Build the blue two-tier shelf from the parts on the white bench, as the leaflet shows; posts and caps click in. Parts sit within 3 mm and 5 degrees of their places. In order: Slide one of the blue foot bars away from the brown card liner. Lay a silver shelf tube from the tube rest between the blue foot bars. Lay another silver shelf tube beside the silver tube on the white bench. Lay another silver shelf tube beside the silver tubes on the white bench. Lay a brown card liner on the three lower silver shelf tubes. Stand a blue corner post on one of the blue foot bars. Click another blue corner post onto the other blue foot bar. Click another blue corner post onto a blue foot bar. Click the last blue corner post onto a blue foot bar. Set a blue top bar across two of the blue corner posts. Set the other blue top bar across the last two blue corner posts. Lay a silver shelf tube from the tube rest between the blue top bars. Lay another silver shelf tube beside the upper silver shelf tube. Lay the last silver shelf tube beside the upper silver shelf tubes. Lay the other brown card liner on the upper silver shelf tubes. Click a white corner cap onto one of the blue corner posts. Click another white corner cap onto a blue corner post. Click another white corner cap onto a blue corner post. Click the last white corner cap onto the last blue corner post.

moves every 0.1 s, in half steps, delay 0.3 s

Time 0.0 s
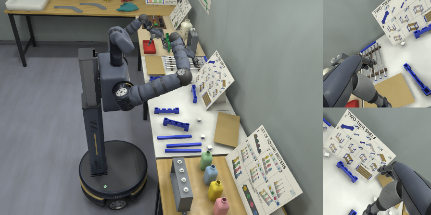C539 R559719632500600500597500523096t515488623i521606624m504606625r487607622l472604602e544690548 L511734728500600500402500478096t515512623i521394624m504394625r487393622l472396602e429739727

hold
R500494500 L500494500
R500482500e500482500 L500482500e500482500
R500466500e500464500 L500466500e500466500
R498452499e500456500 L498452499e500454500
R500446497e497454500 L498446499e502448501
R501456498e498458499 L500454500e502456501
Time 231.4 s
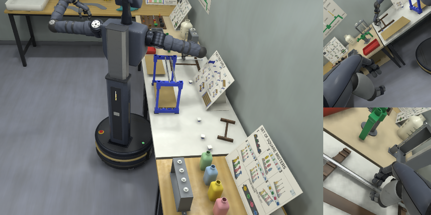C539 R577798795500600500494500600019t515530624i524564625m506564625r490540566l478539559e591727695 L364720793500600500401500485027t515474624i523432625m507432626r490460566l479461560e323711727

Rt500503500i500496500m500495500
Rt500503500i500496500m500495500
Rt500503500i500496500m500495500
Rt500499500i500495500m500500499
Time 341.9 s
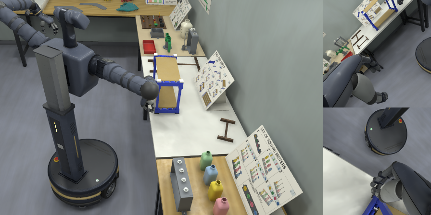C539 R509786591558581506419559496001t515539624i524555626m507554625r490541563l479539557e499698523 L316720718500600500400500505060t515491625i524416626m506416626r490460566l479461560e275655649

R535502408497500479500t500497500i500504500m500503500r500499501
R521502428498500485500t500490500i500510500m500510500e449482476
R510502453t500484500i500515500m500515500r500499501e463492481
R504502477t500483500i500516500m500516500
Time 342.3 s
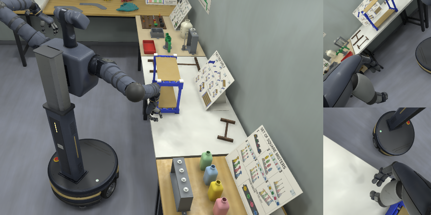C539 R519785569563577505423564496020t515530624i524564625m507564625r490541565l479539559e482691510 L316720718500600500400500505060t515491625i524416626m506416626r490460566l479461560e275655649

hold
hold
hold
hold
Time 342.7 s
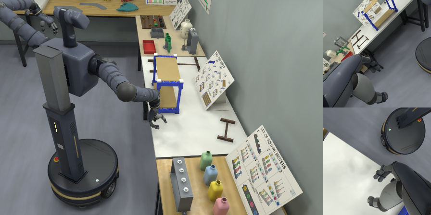C539 R523785558569573505428569495052t515514624i524580625m507580625r490540566l479539559e474688506 L316720718500600500400500505060t515491625i524416626m506416626r490460566l479461560e275655649

hold
hold
hold
hold
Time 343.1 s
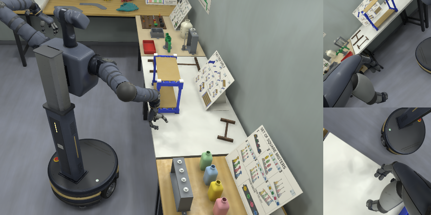C539 R523785558568573505427569495060t515509624i524584625m507584625r490540566l479539559e474688506 L316720718500600500400500505060t515491625i524416626m506416626r490460566l479461560e275655649

hold
hold
hold
hold
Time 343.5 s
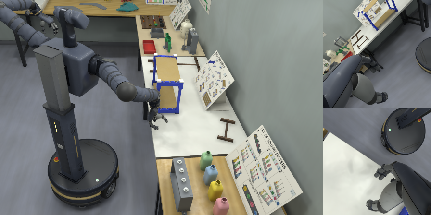C539 R523785558568573505427569495060t515509624i524584625m507584625r490540566l479539559e474688506 L316720718500600500400500505060t515491625i524416626m506416626r490460566l479461560e275655649

done
